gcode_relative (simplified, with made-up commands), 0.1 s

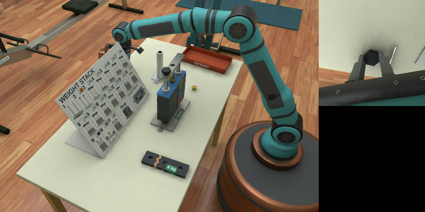R 678 604 21, 0 0 -100, -91 41 0, 29. Base. Camera -461 942 914, 64 -30 -71, -43 -90 0

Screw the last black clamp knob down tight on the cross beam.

G91 G1 X0.5 Y-0.1 Z10.9 A0.0 B0.0 C0.0 S0.0
